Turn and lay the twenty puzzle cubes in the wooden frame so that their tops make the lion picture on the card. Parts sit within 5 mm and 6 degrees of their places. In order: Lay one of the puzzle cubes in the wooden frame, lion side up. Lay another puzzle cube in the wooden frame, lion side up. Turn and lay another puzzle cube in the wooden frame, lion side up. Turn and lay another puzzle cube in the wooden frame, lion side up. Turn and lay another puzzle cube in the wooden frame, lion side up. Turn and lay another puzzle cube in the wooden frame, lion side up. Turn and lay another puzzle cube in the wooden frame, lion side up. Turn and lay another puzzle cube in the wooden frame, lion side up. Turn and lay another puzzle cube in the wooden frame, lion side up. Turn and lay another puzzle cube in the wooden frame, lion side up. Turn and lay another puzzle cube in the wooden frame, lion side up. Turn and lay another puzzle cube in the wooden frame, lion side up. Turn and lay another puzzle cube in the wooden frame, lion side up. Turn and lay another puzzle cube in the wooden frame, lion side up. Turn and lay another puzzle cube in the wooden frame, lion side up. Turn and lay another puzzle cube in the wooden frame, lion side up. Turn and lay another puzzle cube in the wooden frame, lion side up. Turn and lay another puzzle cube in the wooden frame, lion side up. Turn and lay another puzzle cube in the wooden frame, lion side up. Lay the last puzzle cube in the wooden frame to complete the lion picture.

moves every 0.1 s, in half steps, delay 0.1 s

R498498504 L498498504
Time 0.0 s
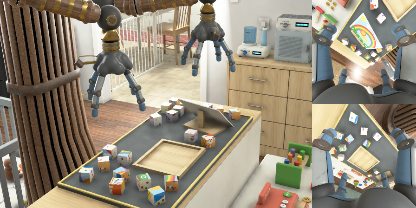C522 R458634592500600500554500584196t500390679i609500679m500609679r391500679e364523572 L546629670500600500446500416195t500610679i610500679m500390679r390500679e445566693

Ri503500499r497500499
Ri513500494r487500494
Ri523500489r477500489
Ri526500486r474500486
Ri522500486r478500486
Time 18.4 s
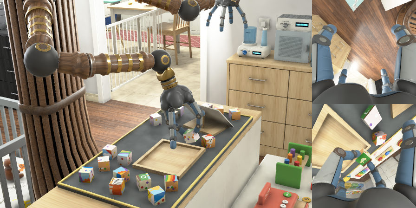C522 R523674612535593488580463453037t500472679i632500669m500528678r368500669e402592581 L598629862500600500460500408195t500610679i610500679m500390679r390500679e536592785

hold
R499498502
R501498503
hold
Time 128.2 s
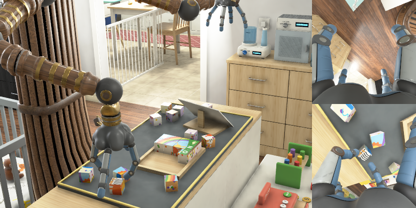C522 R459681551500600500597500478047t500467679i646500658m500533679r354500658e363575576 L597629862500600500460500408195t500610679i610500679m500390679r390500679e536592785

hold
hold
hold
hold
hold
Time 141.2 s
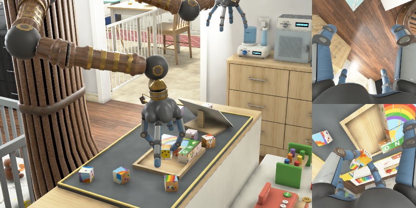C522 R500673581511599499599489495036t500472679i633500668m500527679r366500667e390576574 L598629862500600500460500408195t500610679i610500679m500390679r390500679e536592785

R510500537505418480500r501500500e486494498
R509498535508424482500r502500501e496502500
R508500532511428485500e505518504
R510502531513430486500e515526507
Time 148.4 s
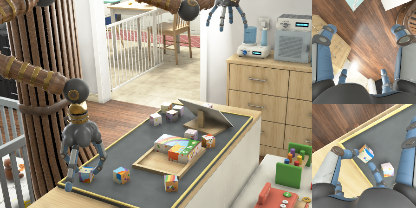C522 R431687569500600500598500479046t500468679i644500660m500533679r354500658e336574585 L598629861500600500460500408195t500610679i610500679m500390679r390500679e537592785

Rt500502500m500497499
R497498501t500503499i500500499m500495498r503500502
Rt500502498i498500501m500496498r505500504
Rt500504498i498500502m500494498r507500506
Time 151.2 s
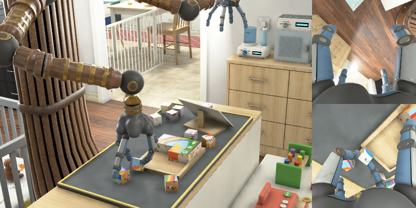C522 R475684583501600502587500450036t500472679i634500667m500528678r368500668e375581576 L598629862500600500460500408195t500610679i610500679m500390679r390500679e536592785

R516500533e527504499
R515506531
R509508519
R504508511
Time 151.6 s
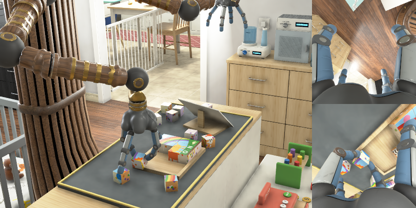C522 R478685588500600502587501450036t500472679i634500667m500528678r368500668e379582576 L598629862500600500460500408195t500610679i610500679m500390679r390500679e536592785

R500508504
R497508501t500502499i503500498m500496499
Rt500501500i501500499m500499500
Rt500499500i501500500m500501500
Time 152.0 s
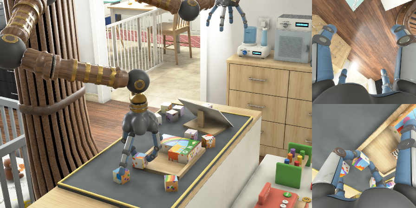C522 R479686589501600502587500450037t500472679i635500667m501528679r368500668e379583576 L598629862500600500460500408195t500610679i610500679m500390679r390500679e536592785

Rt500498500i499500501m500501500
Rt500498500m500502500
Rt500497500m500503500
Rt500497500m500503500
hold
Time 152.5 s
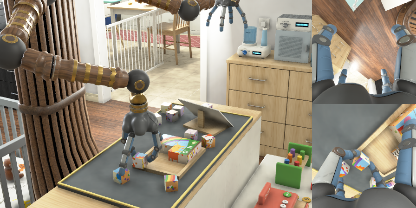C522 R479687589501600502587500450041t500469679i634500667m501530679r368500668e379584576 L598629862500600500460500408195t500610679i610500679m500390679r390500679e536592785

hold
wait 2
R497496497
R494492493497500501500
R492488490i503500497r496500497
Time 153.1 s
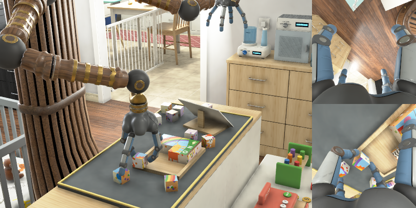C522 R478686588501600502587500450046t500467679i634500667m501532679r368500668e379583576 L598629862500600500460500408195t500610679i610500679m500390679r390500679e536592785

R492488490497500501500t500503500i512500490m499497500r486500489
R493490492t500509500m499491500
Rt500502499i508500493m499497499
R498498499t500504499i499500500m500494498r501500501
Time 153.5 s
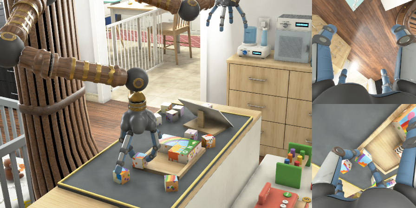C522 R477684586500600500587500450037t500472679i645500659m500529680r356500659e378582576 L598629862500600500460500408195t500610679i610500679m500390679r390500679e536592785

Rt500502498i496500503r506500505
Rt500506498i492500506m500494498r508500506
Rr506500505
R497494501t500505499i494500505r506500504
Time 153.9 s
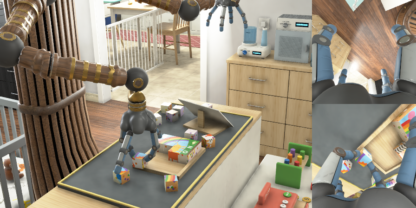C522 R477684586500600500587500450036t500472679i639500663m500528679r362500664e378582576 L598629862500600500460500408195t500610679i610500679m500390679r390500679e536592785

R497474501t500504499i495500504r506500504
R499454502i495500504r504500503e503474493
R505446509497500497500e501470492
R513450519495500491500e500480496
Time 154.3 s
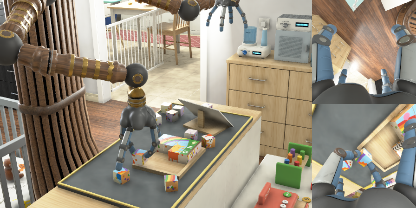C522 R477679586500600500587500450036t500472679i634500667m500528679r367500668e377579575 L598629862500600500460500408195t500610679i610500679m500390679r390500679e537592785

R523468532491500485500r502500501
R533488543489500480500
R539500550488500477500
R541500551487500476500
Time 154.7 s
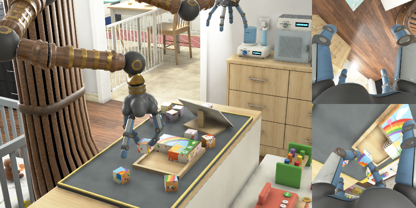C522 R484672593512599493586486450036t500472679i632500669m500528679r369500669e376579575 L597629862500600500460500408195t500610679i610500679m500390679r390500679e536592785

R541502551487500476500e514534508
R538504548488500477500e516534509
R527506536490500482500
R516506523492500488500
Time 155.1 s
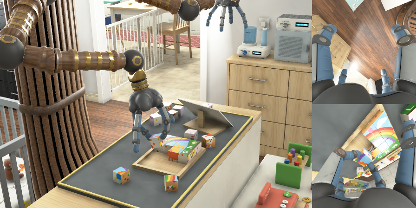C522 R493673603528595484582467453036t500472679i632500669m500528679r369500669e378586577 L598629862500600500460500408195t500610679i610500679m500390679r390500679e536592785

R506502511
hold
hold
R497500501
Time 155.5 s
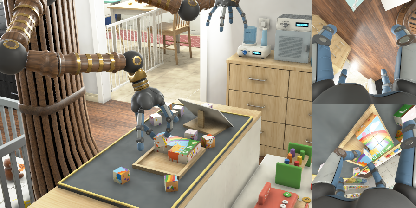C522 R495674605532593481581463453036t500472679i632500669m500528679r369500669e379588578 L598629862500600500460500408195t500610679i610500679m500390679r390500679e536592785

hold
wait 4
R499510502
R498522504497502503500
R498534504
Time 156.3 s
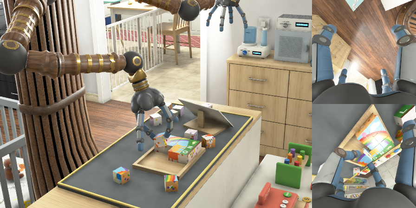C522 R495676605531593481581464453036t500472679i632500669m500528679r369500669e380590579 L598629862500600500460500408195t500610679i610500679m500390679r390500679e536592785

R501538503
R503534503e515516507
R505526504
R505514504
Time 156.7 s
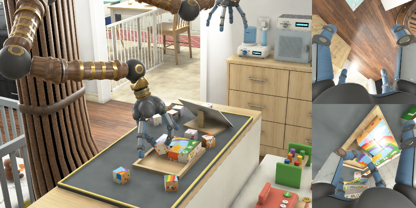C522 R496683606530593480581464453036t500472679i632500669m500528679r369500669e381593580 L598629862500600500460500408195t500610679i610500679m500390679r390500679e536592785

R502508505t500503499m500496499
Rt500501500m500499500
R499500502t500499500m500501500
Rt500499500
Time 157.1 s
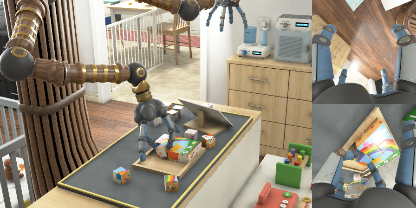C522 R497685607530593480581464453037t500472680i632500669m500529680r369500669e382595580 L598629862500600500460500408195t500610679i610500679m500390679r390500679e536592785

R503500499t500498499m500502499
R508498497t500497500m500502500
R511496494t500496500m500504500
R512498492m500505500
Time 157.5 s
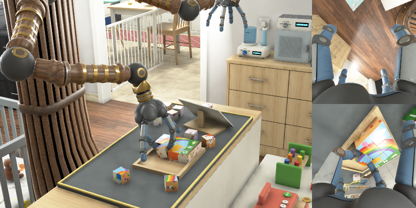C522 R498686606530593480581464453040t500470679i632500669m500530679r369500669e383595580 L598629862500600500460500408195t500610679i610500679m500390679r390500679e536592785

R513498491t500498500i503500498m500503500r497500498
R508498493i508500494m500501500r492500494
R503498497i510500492r489500492
Rt500501499
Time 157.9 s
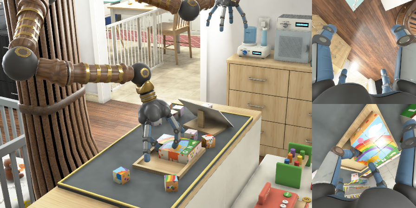C522 R501685605530593480581464453048t500466680i634500667m500534679r366500667e385595580 L598629862500600500460500408195t500610679i610500679m500390679r390500679e536592785

hold
Rr499500499
Rt500502499
hold
R497498501
R495494502t500503499
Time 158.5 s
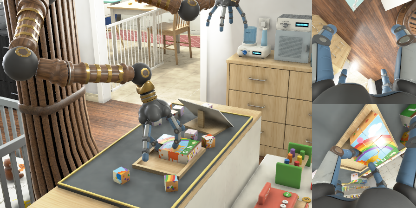C522 R501685604530593480581464453049t500465679i642500661m500534679r358500661e385595580 L598629862500600500460500408195t500610679i610500679m500390679r390500679e536592785

R495476502
R497452503e505474489
R501432518502496501500e514460484
R503420541505488502500t500497500i501500499m500502500r499500499e520456485
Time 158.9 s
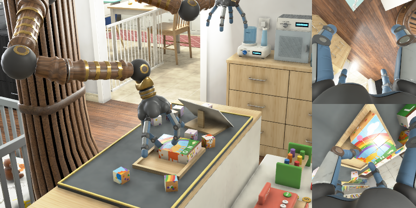C522 R500678605530593480581464454046t500468678i642500661m500534679r358500661e385589578 L598629862500600500460500408195t500610679i610500679m500390679r390500679e536592785

R506414570506478505500i503500498r497500498e534456487
R509412596508472506500r497500497e551454488
R513412611510468507500i502500498e566452490
R513414618511466509500e577454495
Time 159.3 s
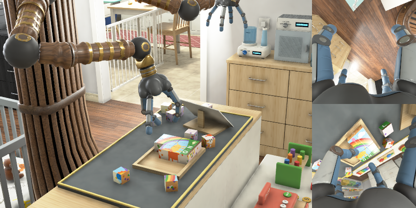C522 R503659622530595490589468466051t500465678i646500658m500536679r355500659e394579575 L597629862500600500460500408195t500610679i610500679m500390679r390500679e536592785

R513426618511464509500i501500499r495500496e585464505
R513448618510464511500i503500497r495500496e589478512
R513486618510466511500i503500497e595500523
R513524618510466511500i505500496r497500497e595520532
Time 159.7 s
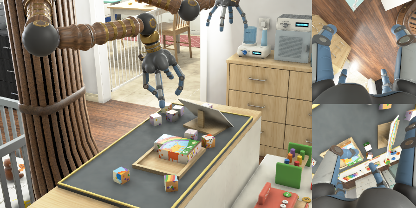C522 R506646648524597504597477489051t500465678i643500661m500536679r356500659e413574578 L598629862500600500460500408195t500610679i610500679m500390679r390500679e536592785

R513556618508464510500i503500497e594534540
R514572616508464510500e593546551
R512580615508466510500i504500496e592550559
R511580606507468510500i503500497
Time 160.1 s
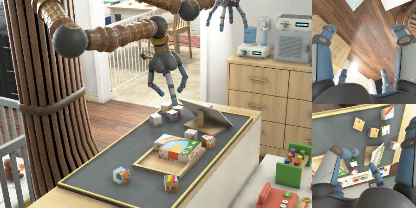C522 R509659674512598514598485514051t500465678i641500662m500536679r354500657e433582588 L598629862500600500460500408195t500610679i610500679m500390679r390500679e536592785

R510580581503476508500i503500497
R505578553502484505500i503500497
R498562523i503500497e515534524
R496542505i503500497e500520509
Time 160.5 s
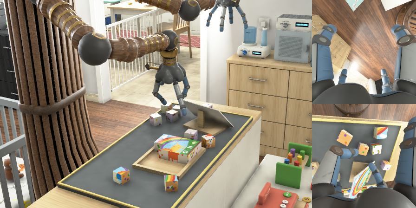C522 R511677690503598518595491530051t500465678i640500663m500536679r354500657e444591598 L598629862500600500460500408195t500610679i610500679m500390679r390500679e536592785

R496520498i506500495
R499506497501500498500
hold
R498498499
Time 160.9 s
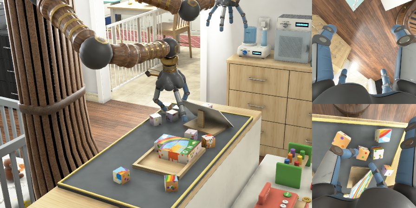C522 R511681690504598518595490530051t500465678i644500660m500536679r354500657e443593598 L598629862500600500460500408195t500610679i610500679m500390679r390500679e536592785

hold
hold
R495498496
hold
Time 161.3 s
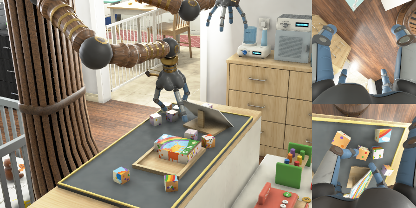C522 R511681690504598518595490530051t500465678i646500658m500536679r354500657e443593598 L598629862500600500460500408195t500610679i610500679m500390679r390500679e536592785

hold
hold
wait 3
R496498498497508497500
R496498500496520494500
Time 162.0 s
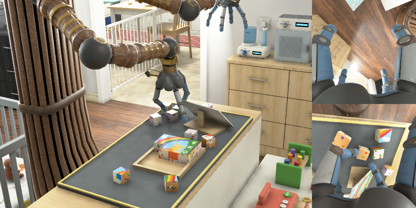C522 R511681690505598518595490529051t500465678i646500658m500536679r354500657e442593598 L598629862500600500460500408195t500610679i610500679m500390679r390500679e536592785

R494498504492534490500
R494498504487546485500
R492500507485552484500
R495500506482554485500
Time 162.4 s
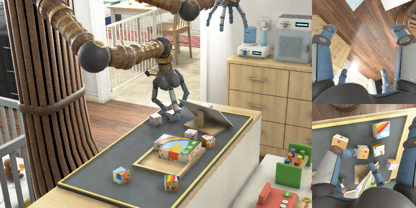C522 R511681690517598507599483502051t500465678i646500658m500536679r354500657e441599600 L598629862500600500460500408195t500610679i610500679m500390679r390500679e536592785

R497500507480554487500e530534544
R497498507481550489500e537530550
R498498505484538493500e531524543
R497500501489524495500
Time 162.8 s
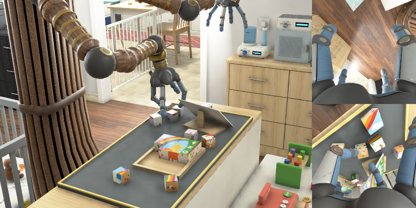C522 R510681691524597489592474471051t500465678i646500658m500536679r354500657e446604607 L598629862500600500460500408195t500610679i610500679m500390679r390500679e536592785

R497500501495512498500
hold
hold
hold
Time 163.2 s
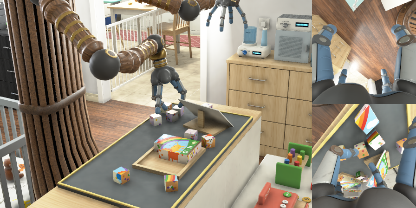C522 R511681691524595481588471462051t500465678i646500658m500536679r354500657e448607611 L598629862500600500460500408195t500610679i610500679m500390679r390500679e536592784

hold
hold
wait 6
R496520498498500499500
R496540498498498499500
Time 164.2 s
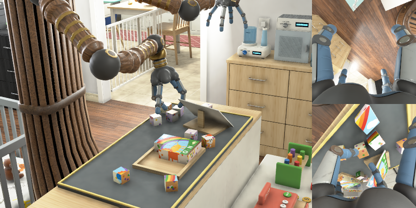C522 R510683691524595481588470462051t500465678i646500658m500536679r354500657e448608611 L598629862500600500460500408195t500610679i610500679m500390679r390500679e536592785

R496542498e498510505
R497530497500500500500t500502501m500497500
R497518497t500507501m500491500
Rt500511500m500487500
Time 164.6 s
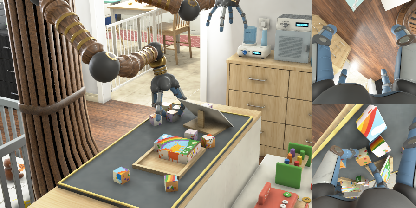C522 R510690691524595480588470463047t500467679i646500658m500533679r354500657e447610612 L598629862500600500460500408195t500610679i610500679m500390679r390500679e536592785

R498500499t500505499m500497499
Rt500501498i498500502m500497497r504500504
Ri496500504m500497496r507500506
Rt500505499i494500505m500492498r507500506
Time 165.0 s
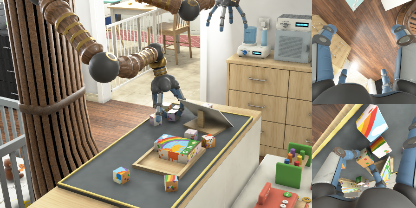C522 R510690691524595480588470463040t500470679i645500659m500529678r355500658e447610612 L598629862500600500460500408195t500610679i610500679m500390679r390500679e536592785

Rt500506499i495500504m500494499r505500504
R496492498i496500503r505500504
R496486500500496500500i495500503m500494498r505500504
R490490502500478500500i495500503
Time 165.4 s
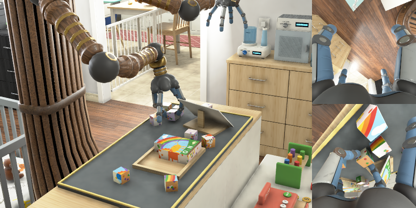C522 R510689691524595481588471464038t500472679i638500664m500529679r363500665e447609612 L598629862500600500460500408195t500610679i610500679m500390679r390500679e536592785

R483498503500458500500i495500504e501466474
R479502504500450500500e500458467
R481502503500452500500e498462471
R488504503500470500500e497480483
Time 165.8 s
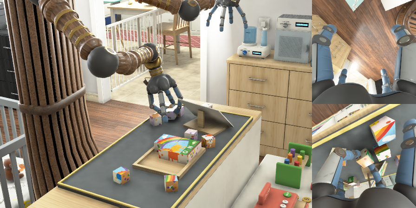C522 R507689692529595489595470496038t500472679i633500668m500529679r365500667e447602606 L598629862500600500460500408195t500610679i610500679m500390679r390500679e536592785

R495506502t500503499i500500499m500495498e498494495
Rt500501500i501500499m500498500
R498502499502500501500t500499500i501500499m500501500
Rm500501500
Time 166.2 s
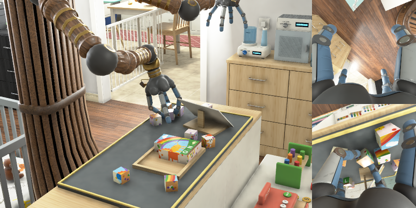C522 R507690693529595491596471500039t500471680i633500667m500530680r365500667e447601605 L598629862500600500460500408195t500610679i610500679m500390679r390500679e536592785

R496500498t500498499m500502499
Rt500497500m500502500
Rt500496500m500504500
Rm500503500
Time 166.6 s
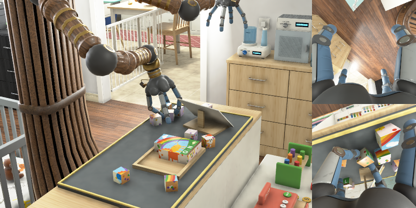C522 R507690693529595491596471500045t500468679i634500667m500532680r365500667e446601605 L598629862500600500460500408195t500610679i610500679m500390679r390500679e536592785

Ri505500496r495500496
Ri509500493m500500499r492500494
Ri510500492r491500493
Ri508500494r493500494
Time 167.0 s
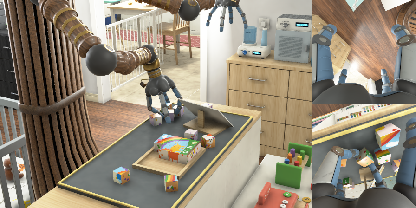C522 R507690693529595491596471500048t500466679i641500662m500534679r358500662e446601605 L598629862500600500460500408195t500610679i610500679m500390679r390500679e536592785

hold
Ri502500498r498500498
Rr497500497
R498494499i501500499
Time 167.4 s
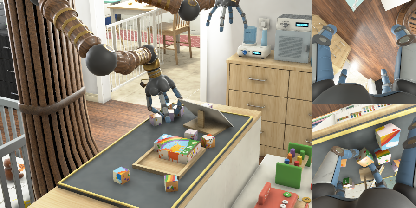C522 R507690693529595491596471500048t500466679i643500660m500533679r357500660e446601605 L598629862500600500460500408195t500610679i610500679m500390679r390500679e536592785

R496474498i504500496r496500496
R496456498500502500500
R500456500500506504500
R501464503502514510500i503500497e521490512
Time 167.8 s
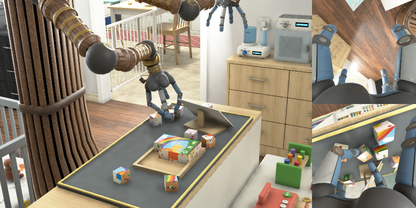C522 R507683693528596491596472498048t500466679i643500660m500533679r357500660e447599604 L598629862500600500460500408195t500610679i610500679m500390679r390500679e536592785

R504480506503526517500i503500497
R508492506505536524500
R508498506507540527500
R506498505508538526500i503500497
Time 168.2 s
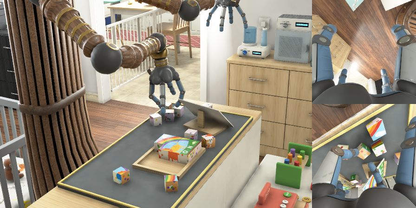C522 R508680694509599490596488473048t500466679i642500661m500533679r357500660e451602610 L598629862500600500460500408195t500610679i610500679m500390679r390500679e536592785

R504500502507528519500e508514517
R502500501506518511500
R500498500504510506500i503500497
hold
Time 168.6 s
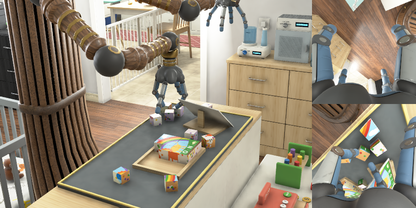C522 R508681695497600494591500458048t500466679i641500662m500533679r357500660e452605612 L598629862500600500460500408195t500610679i610500679m500390679r390500679e536592785

Ri503500497
Ri503500497
Ri503500497
Ri503500497
Ri503500497
hold
Ri505500496
Ri506500495
